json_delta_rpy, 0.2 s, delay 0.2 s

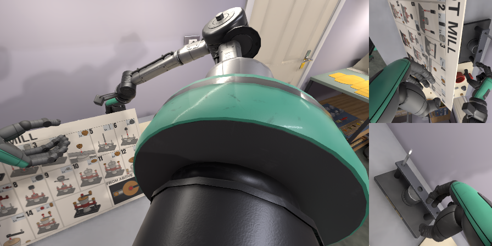R 451 -534 126, -2 1 -100, 94 -35 -2, 42, tips 15 18 124, 24 76 126, 6 76 125, -10 41 66, -21 39 60. L 419 -287 283, -27 -95 -17, 1 -18 98, 30, tips 15 -24 124, 21 -69 126, 4 -69 125, -12 -70 122, -28 -72 109. Base. Head -73 38. Camera 43 -84 565, 20 -76 -62, -96 -29 4

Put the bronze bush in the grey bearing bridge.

{"right": {"position": {"x": -21.7, "y": -3.7, "z": 0.4}, "rotation": {"roll": -0.1, "pitch": -0.2, "yaw": 7.5}, "grip": 0.33, "thumb": {"thumb_x": 0.0, "thumb_y": 5.2, "thumb_z": -1.0}, "index": {"index_x": 0.0, "index_y": -3.4, "index_z": -1.0}, "middle": {"middle_x": 0.0, "middle_y": -3.7, "middle_z": -1.0}, "ring": {"ring_x": 0.1, "ring_y": -0.3, "ring_z": -1.3}, "little": {"little_x": -0.3, "little_y": 0.0, "little_z": -2.0}}}
